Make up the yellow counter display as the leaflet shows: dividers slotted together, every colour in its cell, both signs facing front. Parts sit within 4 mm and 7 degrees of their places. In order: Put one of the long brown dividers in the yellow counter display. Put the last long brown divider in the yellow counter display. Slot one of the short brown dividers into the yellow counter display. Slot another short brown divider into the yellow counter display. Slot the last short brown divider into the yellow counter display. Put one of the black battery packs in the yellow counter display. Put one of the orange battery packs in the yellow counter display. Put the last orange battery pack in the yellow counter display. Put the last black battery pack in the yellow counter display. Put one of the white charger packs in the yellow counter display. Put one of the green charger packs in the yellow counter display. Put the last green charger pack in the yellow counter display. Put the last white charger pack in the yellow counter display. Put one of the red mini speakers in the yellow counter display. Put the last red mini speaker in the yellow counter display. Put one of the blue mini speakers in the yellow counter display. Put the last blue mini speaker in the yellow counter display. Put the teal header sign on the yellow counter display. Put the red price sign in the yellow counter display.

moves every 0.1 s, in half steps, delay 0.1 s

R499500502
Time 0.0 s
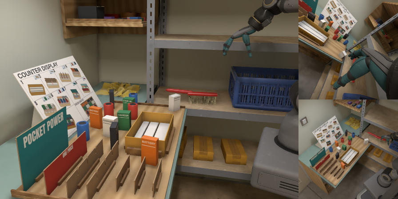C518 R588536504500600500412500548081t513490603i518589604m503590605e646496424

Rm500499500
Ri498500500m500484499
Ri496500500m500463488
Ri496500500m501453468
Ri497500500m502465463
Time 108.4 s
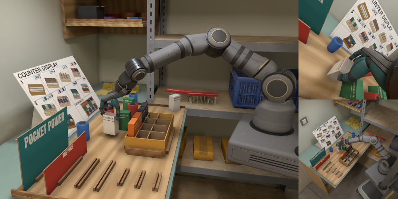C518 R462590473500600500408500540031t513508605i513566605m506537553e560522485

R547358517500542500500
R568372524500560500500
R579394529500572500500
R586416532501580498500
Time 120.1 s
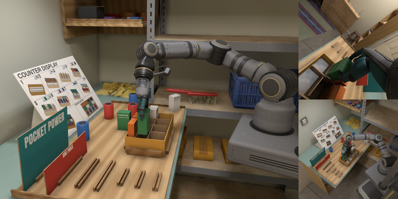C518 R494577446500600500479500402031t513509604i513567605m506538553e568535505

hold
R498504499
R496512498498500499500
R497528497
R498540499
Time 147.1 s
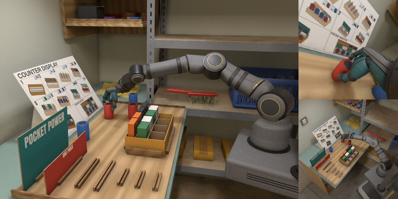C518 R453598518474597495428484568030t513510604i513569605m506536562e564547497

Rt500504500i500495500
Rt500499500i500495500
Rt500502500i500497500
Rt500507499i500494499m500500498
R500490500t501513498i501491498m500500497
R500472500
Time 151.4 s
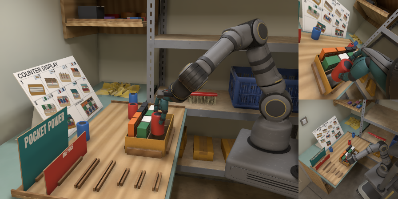C518 R507580443476597508471485595026t512512604i513565605m506537553e583514466

R496526505
R498540504
R500550500
R502552501
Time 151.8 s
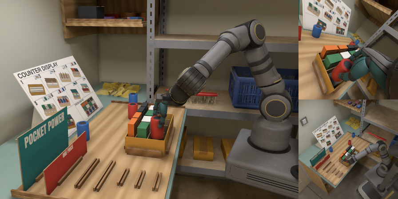C518 R506584443476597507471486595026t512512604i513565605m506537553e582515466

R500546500
R499536502
R501524503
R501512503
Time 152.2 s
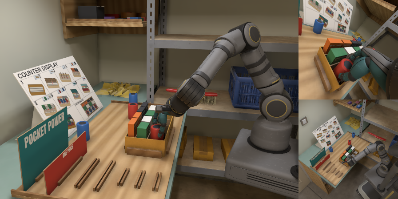C518 R506592443477597507471486595026t512512604i513565605m506537553e578517466

R501504503
hold
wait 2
Rt501506499i500495499
Rt499500500i500499500
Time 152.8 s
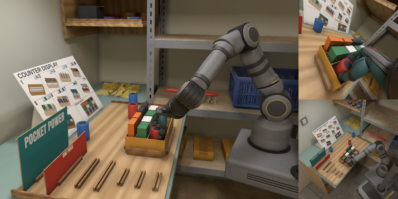C518 R506593443476597507471486595026t512512604i513565605m506537553e577518466

Rt500499500i500501500
R500494500t500498500i500501500
R502480501t500498500i500502500
R501458503t500498500i500503500
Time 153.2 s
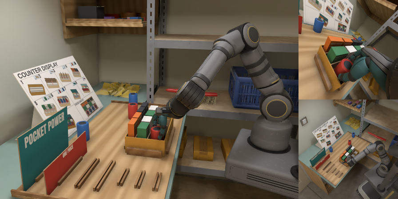C518 R506593443476597507471486595029t512510604i512566605m506537553e577518466

R499418506t500495500i500507500m500499503e535480500
R495386515499500497500t500496500i500506500m500499506
R485378548498500495500m500499506
R472394586497500492500t500498500i500502500m500500505
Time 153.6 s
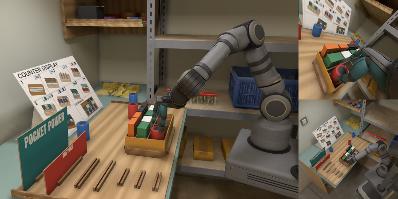C518 R506582444477597507471486595035t512506604i512572605m506536556e582515466

R458438624496500489500t500497500i500502500m500501504
R450480646497500488500
R447514658498500486500e481518553
R445528662498500486500e468528562
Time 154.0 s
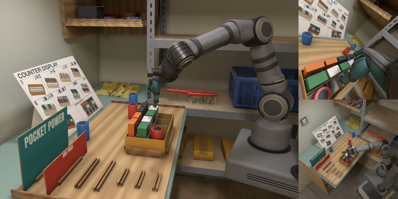C518 R501569457481598505471490595039t512504604i512574605m506536561e588513469

R446532664496500485500e461536568
R444532664495500487500e455544565
R446532664497500488500e451552566
R446536660497500488500
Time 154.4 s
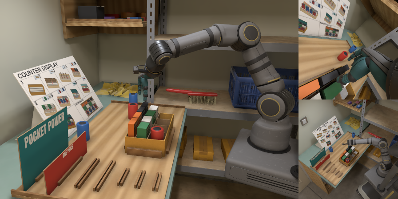C518 R491574487491600502470495595041t512503604i512575605m506537562e582518480

R452550647497500488500
R456564627498500490500
R470568587
R482560549501500498500
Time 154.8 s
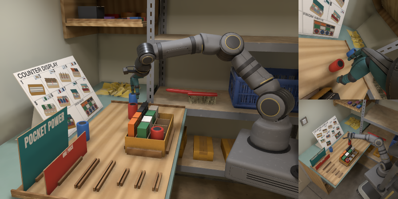C518 R484580509498600500470499595041t512503604i512575605m506537562e573529489

R494540517
hold
hold
hold
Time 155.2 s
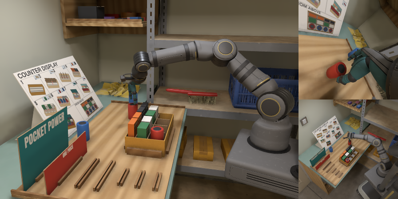C518 R481590518500600500470500595041t512503604i512575605m506537562e570533491

hold
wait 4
R499514502
R499528502t500503500i500498500
R499542502t500505500i500495500
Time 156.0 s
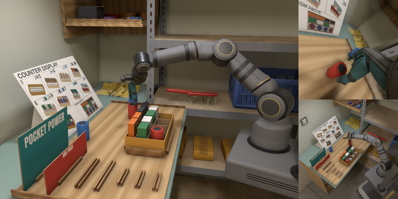C518 R481590517500600500470500595041t512503604i512575605m506537562e570533491

R499542502
R500532500t500504500i500495500
Rt500504500i500495500
Ri500495500
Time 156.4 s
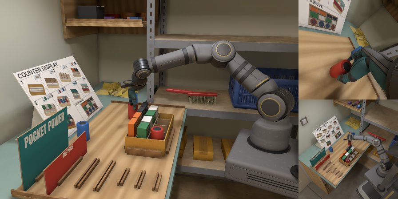C518 R481597518500600500470500595033t512507604i512570605m506537562e569535492

Rt500504500i500495500
Rt501504500i500495500
Rt501500500i501500500
Rt501503500i501496500
Rt501508500i501492499m500500498
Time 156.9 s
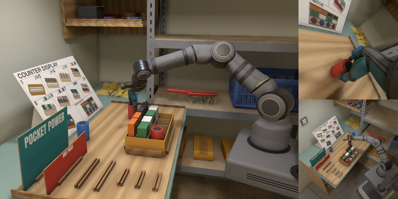C518 R481597517500600500470500595028t512510604i513566606m506537562e568535492

R499490502t501511499i501488498m500500497
R499474502
R505442498t500512498i501488498m500500497e510488498
R513404490e518474493
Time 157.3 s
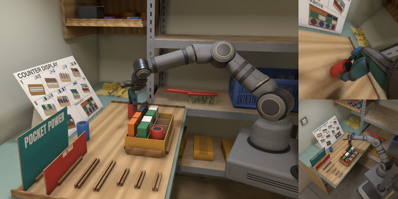C518 R480596518500600500470500595026t513511605i513564605m506537560e569535492

R529378478m500500497
R549368458
R572376438
R591392418t501512499m500500498
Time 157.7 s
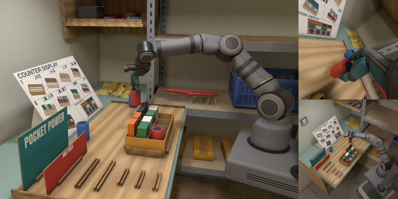C518 R485576513499600500470499595026t512512604i513564605m506537556e574528490

R604408409499500497500
R611420403e606426420
R609448402m500500498
R605494407499500497500
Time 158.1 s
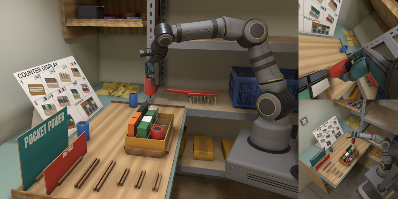C518 R502561499499600500469499595026t512512605i513564605m506537555e590514480

R584550424
R555598455
R526610481
R510594498
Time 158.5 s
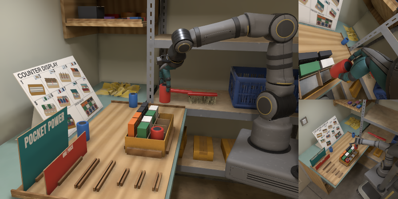C518 R515566487499600501469499595026t512512605i513564605m506537553e603508461

R503562499
R502532501
hold
hold
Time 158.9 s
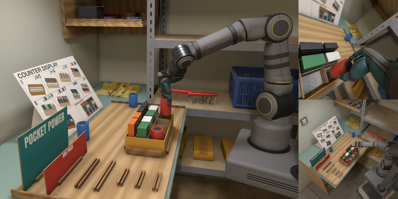C518 R516579486500600500469500595026t512512605i513564605m506537553e601509464

hold
hold
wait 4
R497504501499500502500
R497512503
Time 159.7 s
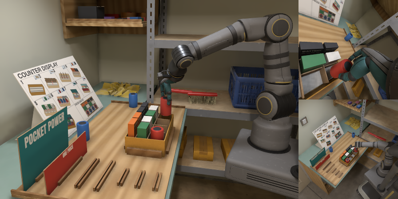C518 R516579487500600500469500595026t512512605i513564605m506537553e601509465

R497528503
R498540504
R499550502
R499554502e478510539
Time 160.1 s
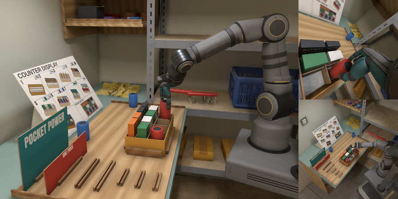C518 R515583487499600500469500595026t512512605i513564605m506537553e600509467

R499546502e480510535
R500538500e485508528
R500522500499500502500
R500514500
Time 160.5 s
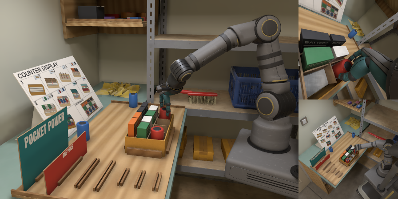C518 R515592487499600500469500595026t512512605i513564605m506537553e596511473

hold
Rt502512498m500501499
hold
hold
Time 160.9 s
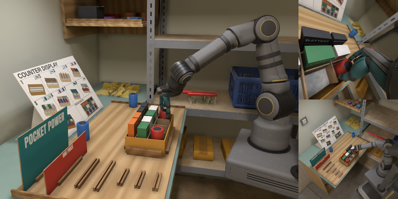C518 R515593487499600499469500595026t512512604i513564605m506538553e596511474

Rt501506499i500494499
R501498503t499500500i500499500m500499501
Rt499499500i500501500
R501496503t499499500i500502500
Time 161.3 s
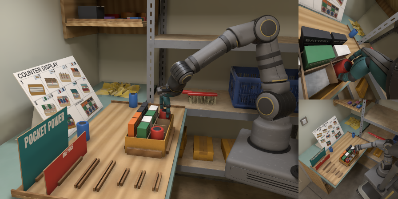C518 R515593487499600499469500595028t513511604i513564605m506538552e596511474

R499482502t500498500i500502500
R499462502t500497500i500503500
R498424505t500494500i500507500m500500503
R493394515t500496500m500500505
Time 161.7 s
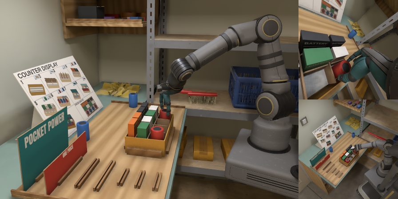C518 R515589487499600499469500595032t512508604i513568605m506537553e597510472

R478388545502496501500t501498500m500499506
R460404579504492500500t501499500i500503500m500500505
R443450613508488501500t500498500i500503500m500500504
R435492631508486501500t500498500e456532603
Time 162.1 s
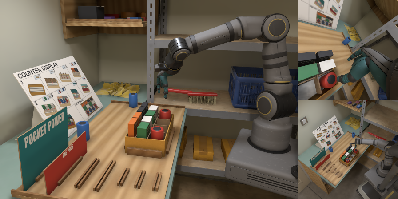C518 R511572494499600501467499594038t513504604i513574605m506536560e600509468

R429526639510484502500e449544609
R427540643509484504500e445554603
R427544643511484505500m499500501e445560589
R427544643511486505500e444568580
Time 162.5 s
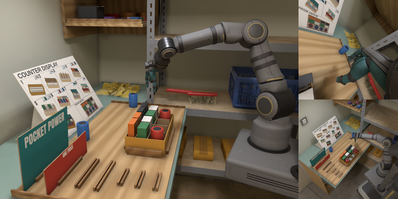C518 R499575517498600505459495591041t513503604i513576605m506537562e592515485

R427544643511486505500
R428544641508484506500
R430544637508484506500
R437540627508486506500
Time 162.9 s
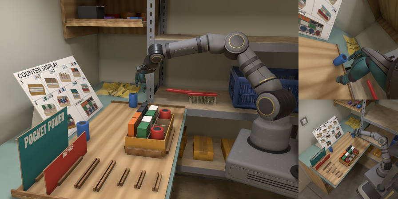C518 R487582540495599509452490587041t513503604i513576605m505537562e583527497

R450538598509490504500
R466532566507492503500
R483522534
hold
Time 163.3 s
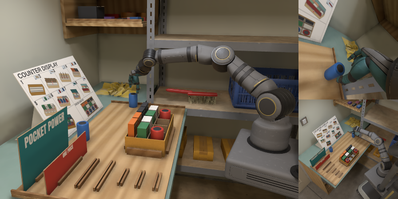C518 R479588556493599512447486584041t513503604i513576605m505537562e574541503

hold
hold
hold
hold
hold
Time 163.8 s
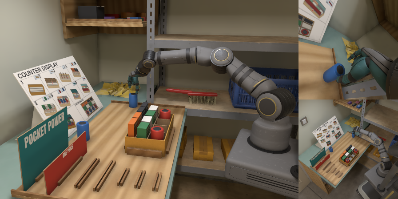C518 R479589557492599513446485583041t513503604i513576605m505537562e573542504

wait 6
R499508497
R499518497
R499532497
R501540498t500503500i500497500
R501540498t500505500i500495500
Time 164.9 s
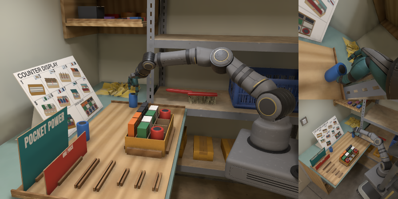C518 R479591557492599513446485583041t513503604i513576605m505537562e573543504

R501534498499500502500t500505500
R500522500t500504500i500495500
Rt500504500i500495500
Rt500504500i500495500
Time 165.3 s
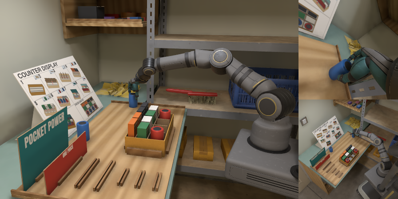C518 R479597556492599513447485583033t513507604i513570605m505537562e572544504

Rt500504500i500495500
Rt500504500i500495500
Rt500501500i500499500
Rt501505500i501495500m501500499
Rt501509499i501491499m501500497
R502490501t501511499i501489498
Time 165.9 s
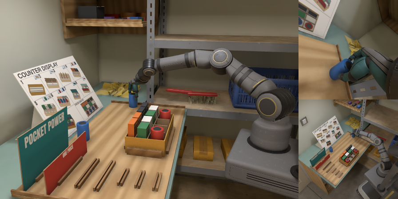C518 R479598556491599513447485583027t513511604i513565606m505537562e572544504

R502474501m500500497e504496502
R503444493500502500500t501512499i501488498m500500497e510486498
R510408478
R519388452500504500500m500500497
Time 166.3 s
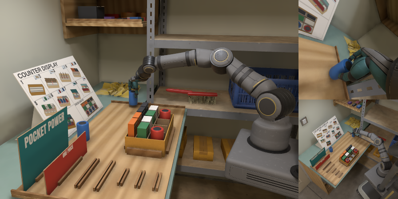C518 R479593556491599513447485583026t513511605i513564605m506537558e573543504

R534386419500508500500
R545404389500510500500
R553424368501512498500m500500498
R557442357501512498500e556418433
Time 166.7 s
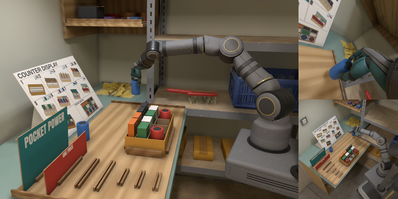C518 R484575542491599513450484585026t513512605i513564605m506537556e579531499

R559450353498514499500
R560454352498514499500m500501498
R560454352498514499500
R560454352499514497500
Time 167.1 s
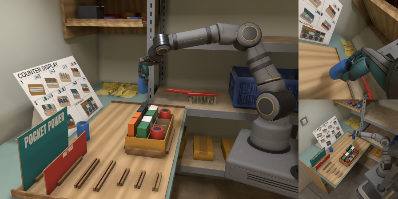C518 R494567519492599514457484589026t513512605i513564605m506537553e588518487

R560454352499514497500
R560456352499514497500
R558460351498514499500
R556484356498512499500
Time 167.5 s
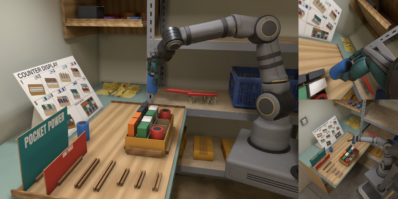C518 R502560497493599515463484591027t513512605i513564605m506538553e596511472

R552526370498512499500
R540572400499510497500
R525608439e474506523
R512612473e461510539
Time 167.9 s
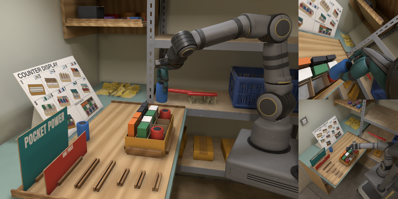C518 R512564474494599515470484594027t513512605i513564605m506538552e600509463

R504594491e463512538
R501560498
R500530500
hold
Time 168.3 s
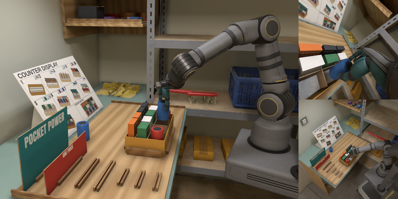C518 R512578471495599515470484594027t513512605i513564605m506538552e594511469

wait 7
Rt500513498
hold
R500500504
hold
